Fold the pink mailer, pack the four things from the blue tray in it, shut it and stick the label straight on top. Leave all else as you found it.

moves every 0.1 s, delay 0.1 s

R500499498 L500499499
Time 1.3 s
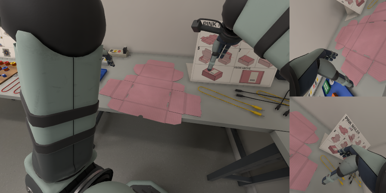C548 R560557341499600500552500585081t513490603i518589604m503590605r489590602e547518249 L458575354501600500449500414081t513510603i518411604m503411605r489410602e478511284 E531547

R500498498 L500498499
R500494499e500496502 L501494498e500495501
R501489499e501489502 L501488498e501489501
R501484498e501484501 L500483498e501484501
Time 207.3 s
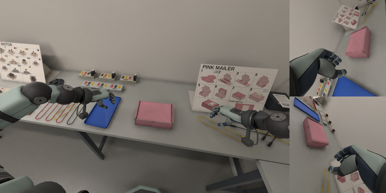C548 R580615319491598519455479587030t513518605i518560605m503561605r489561602e613534232 L457615340516598514427521435025t512479605i518442605m504442605r490441602e381571273 E510547

B507496463
B508495457
B509495451
B511494446
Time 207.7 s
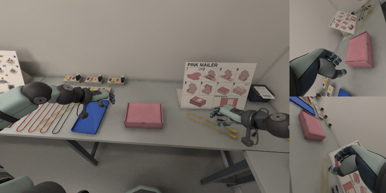C548 R580615318491598519455479587030t513518605i518560605m503561605r489561602e613534232 L457615340516598514427521435025t512479605i518442605m504442605r490441602e381571272 E510547

B512493440
B512493436
B513493433
B514492429
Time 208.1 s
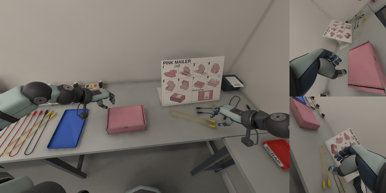C548 R580615318491598519455479587030t513518605i518560605m503561605r489561602e613534232 L457615340516598514427521435025t512479605i518442605m504442605r490441602e381571272 E510547

B515491424
B515491422
B515491421
B515491418
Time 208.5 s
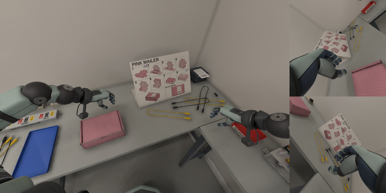C548 R580615318491598519455479587030t513518605i518560605m503561605r489561602e613534232 L457615340516598514427521435025t512479605i518442605m504442605r490441602e381571272 E510547

B515491417
B516490418
B516490418
B515491418
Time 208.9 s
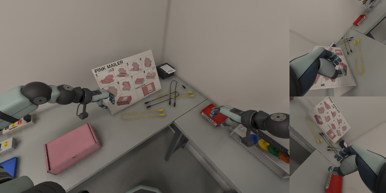C548 R580615318491598519455479587030t513518605i518560605m503561605r489561602e613534232 L457615340516598514427521435025t512479605i518442605m504442605r490441602e381571272 E510547

B515491418
B515491421
B515491424
B515491424
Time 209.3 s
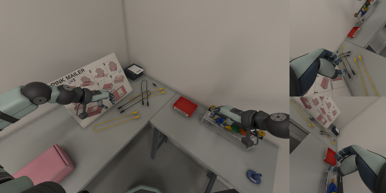C548 R580615318491598519455479587030t513518605i518560605m503561605r489561602e613534232 L457615340516598514427521435025t512479605i518442605m504442605r490441602e381571272 E510547

B514492428
B513493433
B512493437
B511493440
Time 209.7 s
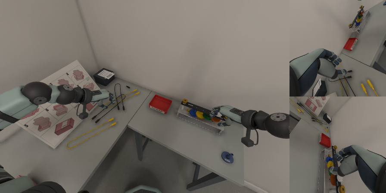C548 R579615318490598519455479587030t513518605i518560605m503561605r489561602e612534232 L457615340516598514427521435025t512479605i518442605m504442605r490441602e380571272 E510547

B510494445
B509495451
B509496457
B508496463
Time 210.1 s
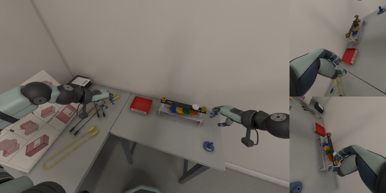C548 R579615318490598519455479587030t513518605i518560605m503561605r489561602e612534232 L457615340516598514427521435025t512479605i518442605m504442605r490441602e380571272 E510547

B506497469
B504497476
B503498482
B502499489
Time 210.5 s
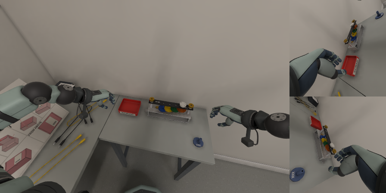C548 R579615318491598519455479587030t513518605i518560605m503561605r489561602e613534232 L457615340516598514427521435025t512479605i518442605m504442605r490441602e381571272 E510547

B501500495
hold
hold
hold
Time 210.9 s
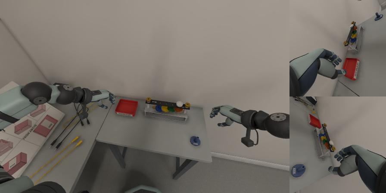C548 R580615318491598519455479587030t513518605i518560605m503561605r489561602e613534232 L457615340516598514427521435025t512479605i518442605m504442605r490441602e381571272 E510547

hold
L489501506504493500500
L477504513507487500500
L471505515508485500500
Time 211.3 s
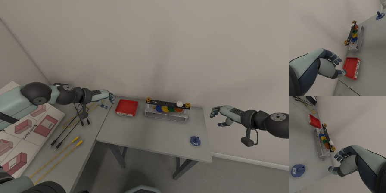C548 R579615318491598519455479587030t513518605i518560605m503561605r489561602e612534232 L455615342515597517430522433025t512479605i518442605m504442605r490441602e380572271 E510547

L471505516509484500500
L472505516509484500500
L474504516509484500500
L474504516509484500500
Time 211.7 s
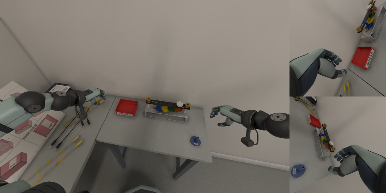C548 R580615318491598519455479587030t513518605i518560605m503561605r489561602e613534232 L443618350510594532447532421025t512479605i518442605m504442605r490441602e378577265 E510547

L474505516509484500500
L473505516509484500500
L473504516509485500500
L474505516509485500500
